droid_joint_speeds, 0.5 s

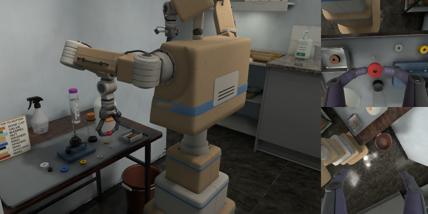R joints 160 22 -137 104 -64 55 -163, 355 -256 401, 0 0 -100, 79 -61 0, 126, tips 0 -74 146, 0 74 147. L joints 99 17 -118 103 -63 0 84, 366 172 77, 1 0 -100, 0 100 0, 30, tips 0 24 130, 0 -22 131. Torso joints 455. Base. Camera -536 884 645, 60 -72 -35, -76 -64 2

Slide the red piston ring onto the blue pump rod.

[0.00, 0.00, 0.00, 0.00, 0.00, 0.00, 0.00, 0.00, 0.000, 0.000, 0.000, 0.000, 0.000, 0.000, 0.44, 0.36, 0.05, 0.02, -0.21, 0.43, -0.35, 0.89, 0.000, -0.004, -0.002, 0.000, 0.009, -0.004, 0.001, 0.000, 0.000, 0.000]
